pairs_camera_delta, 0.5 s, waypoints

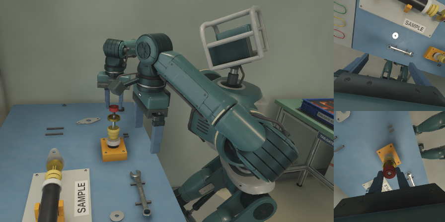R -194 -21 958, -10 90 42, 99 7 9, 34. L -50 57 631, -11 90 42, -40 -43 81, 110. Base. Camera 603, 10 -90 -41

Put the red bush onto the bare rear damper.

R: position x=-1 y=+11 z=+5 grip=-34 | L: position x=+0 y=+0 z=+0 | base forward=+0 left=+0 turn_left=+0.0
